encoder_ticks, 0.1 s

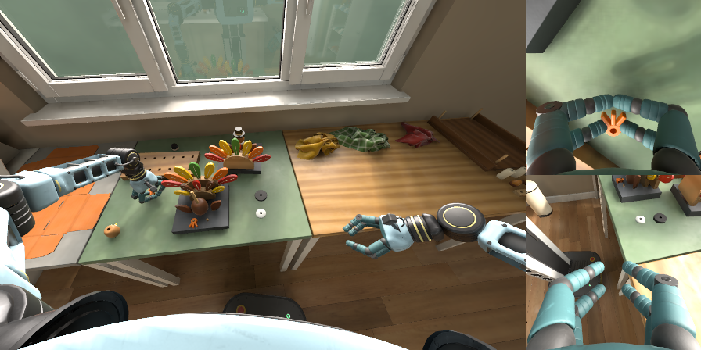R joints 78 95 -108 124 127 -49 1, 323 -230 134, 2 73 -69, 100 -1 2, 23, tips 19 -20 131, 19 20 131, -19 20 131, -19 -20 131. L joints 72 63 -102 65 -85 61 150, 478 489 9, 0 0 -100, -85 52 0, 0, tips 19 6 108, 19 -7 107, -19 -15 108, -19 15 108. Torso joints 691. Base. Camera 128 7 635, 62 6 -78, 9 -100 0
2940,3133,822,3455,3490,1489,2064,23,19,-20,131,19,20,131,-19,20,131,-19,-20,131,2864,2765,887,2785,1079,2739,3752,0,19,6,108,19,-7,107,-19,-15,108,-19,15,108,691,0,0,2048

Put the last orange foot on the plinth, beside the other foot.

2940,3133,822,3456,3490,1489,2064,23,19,-20,131,19,21,131,-19,19,131,-19,-19,131,2873,2807,882,2856,1057,2739,3768,0,19,4,107,19,-4,105,-19,-10,105,-19,10,105,691,0,0,2048
